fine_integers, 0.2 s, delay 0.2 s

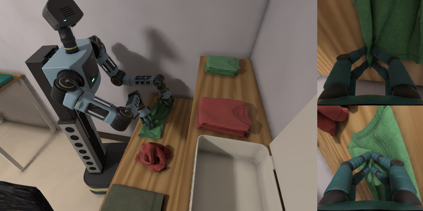R 413 -77 32, 41 -42 -81, -58 57 -58, 0, tips 17 -5 132, 19 9 132, -19 7 132, -19 -8 133. L 548 120 31, 31 -9 -95, -77 56 -31, 0, tips 18 6 132, 19 -10 132, -19 -7 132, -19 9 132. Base. Camera 494 -855 921, -2 74 -67, 100 -1 -5
41333,-7704,3205,-10704,25759,-8341,0,1745,-542,13221,1857,933,13151,-1857,729,13199,-1857,-771,13253,54822,12001,3144,-13330,25536,-3307,0,1810,593,13175,1857,-994,13240,-1857,-705,13239,-1857,887,13176,0,0,0

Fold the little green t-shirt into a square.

41337,-7726,3195,-10695,25757,-8353,0,1838,2344,11242,1857,-3054,10223,-1857,-3215,10127,-1857,3351,10071,54283,12202,3034,-14040,23319,-5476,0,1847,-2246,11327,1857,3129,10082,-1857,3237,10088,-1857,-3018,10237,4,-3,0
